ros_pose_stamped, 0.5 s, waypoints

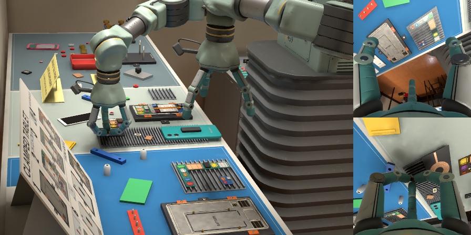R 607 -8 35, 0 0 -100, -84 -54 0, 10, tips 0 -13 133, 12 7 132, -11 7 132. L 409 263 221, 0 0 -100, 0 -100 0, 142, tips 0 82 147, 71 -41 147, -71 -41 147. Base. Camera 786 1410 696, -23 -89 -39, -97 22 6
right_pose: {position: {x: 0.6074, y: -0.0078, z: 0.0350}, orientation: {x: 0.878, y: -0.479, z: -0.002, w: 0.001}}
right_gripper: {position: 0.0104}
right_thumb: {thumb_x: 0.0000, thumb_y: -0.0129, thumb_z: 0.1325}
right_index: {index_x: 0.0118, index_y: 0.0070, index_z: 0.1322}
right_middle: {middle_x: -0.0112, middle_y: 0.0066, middle_z: 0.1324}
left_pose: {position: {x: 0.4093, y: 0.2628, z: 0.2207}, orientation: {x: 1.000, y: 0.000, z: -0.001, w: 0.000}}
left_gripper: {position: 0.1421}
left_thumb: {thumb_x: 0.0000, thumb_y: 0.0820, thumb_z: 0.1466}
left_index: {index_x: 0.0711, index_y: -0.0411, index_z: 0.1465}
left_middle: {middle_x: -0.0711, middle_y: -0.0411, middle_z: 0.1465}
base: {forward: 0.0000, left: 0.0000, turn_left: 0.000}

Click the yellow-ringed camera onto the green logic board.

right_pose: {position: {x: 0.5214, y: -0.1345, z: 0.0437}, orientation: {x: 0.785, y: -0.619, z: -0.001, w: 0.000}}
right_gripper: {position: 0.0000}
right_thumb: {thumb_x: 0.0000, thumb_y: -0.0076, thumb_z: 0.1288}
right_index: {index_x: 0.0029, index_y: 0.0021, index_z: 0.1262}
right_middle: {middle_x: -0.0023, middle_y: 0.0017, middle_z: 0.1256}
left_pose: {position: {x: 0.4092, y: 0.2624, z: 0.2209}, orientation: {x: 1.000, y: 0.000, z: -0.001, w: 0.000}}
base: {forward: -0.0001, left: 0.0000, turn_left: 0.000}
